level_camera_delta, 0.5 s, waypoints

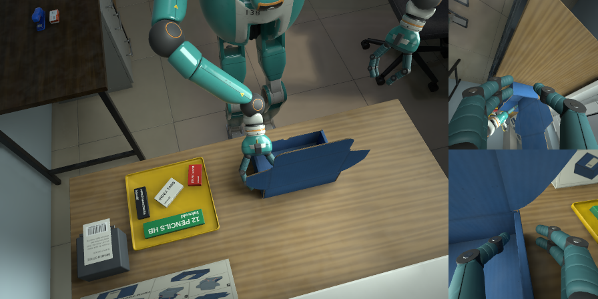R 51 946 398, 8 60 -79, -99 -1 -10, 42, tips 0 -31 145, 12 28 146, -12 28 146. L 430 817 683, -28 87 -40, 65 -13 -75, 33, tips 0 26 146, 12 -24 147, -12 -24 147. Base. Camera 1774, -5 88 48, 100 6 0

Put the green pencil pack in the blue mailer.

R481435534523521458508t500497500i500505500m500504500 L500500500t500500500i500500500m500500500 B500500500
